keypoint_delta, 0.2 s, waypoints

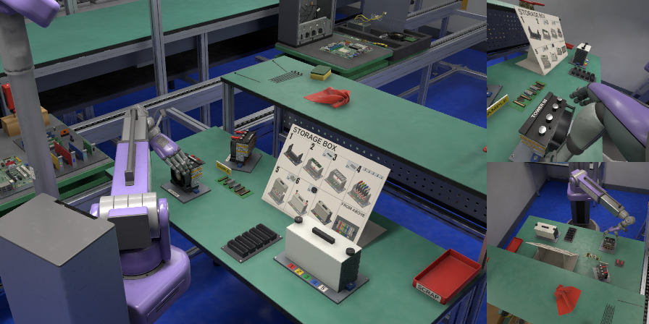R -233 1037 1714, 29 92 26, 67 0 -74, 93, tips 15 -14 120, 21 108 117, 3 109 121, -12 110 117, -28 105 96. Base. Camera 1165, 0 52 86, 100 0 0

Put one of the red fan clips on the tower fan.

R505469504496501498498501500t500500500i500500500m500500500r500500500l500500500
